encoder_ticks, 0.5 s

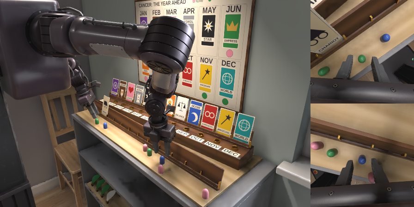R joints 85 78 -122 121 -48 -23 -70, 351 -305 948, 16 4 -99, 26 -97 0, 37. L joints 82 68 -122 123 -34 -24 -95, 367 201 949, 24 -24 -94, -71 -71 0, 38. Torso joints 891. Base. Camera -185 -823 1428, 65 67 -36, 71 -71 -2
3017,2933,659,3430,1501,1788,1248,37,2976,2827,655,3453,1656,1779,966,38,891,0,0,2048

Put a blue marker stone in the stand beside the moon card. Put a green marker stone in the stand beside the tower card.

2975,2908,646,3395,1564,1780,1223,37,2937,2801,646,3413,1707,1775,938,38,891,0,0,2048
